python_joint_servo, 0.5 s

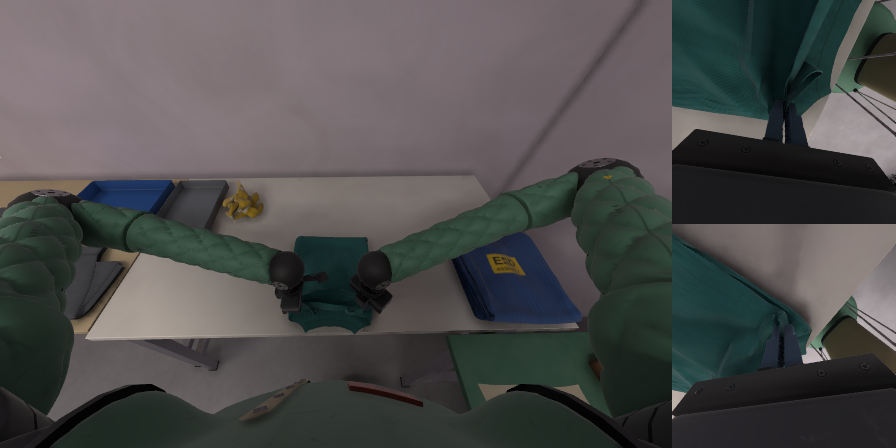R joints 80 39 -119 139 56 -74 153, 401 -92 49, 0 1 -100, -72 -70 0, 4. L joints 72 45 -112 139 54 -79 12, 403 117 48, 0 0 -100, -100 -2 0, 5. Torso joints 768. Base. Head 0 49. Camera 141 0 724, 65 0 -76, 0 -100 0
right.servo_j([1.389, 0.676, -2.084, 2.418, 0.980, -1.284, 2.668])
right.gripper.move(0.004)
left.servo_j([1.253, 0.785, -1.949, 2.432, 0.945, -1.375, 0.205])
left.gripper.move(0.005)
torso.move(0.768)
base.move(0.000, 0.000, 0.000)
head.move(0.000, 0.850)

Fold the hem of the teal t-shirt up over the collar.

right.servo_j([1.402, 0.676, -2.095, 2.411, 0.982, -1.278, 2.600])
right.gripper.move(0.054)
left.servo_j([1.255, 0.782, -1.947, 2.429, 0.947, -1.381, 0.205])
left.gripper.move(0.041)
head.move(0.000, 0.847)
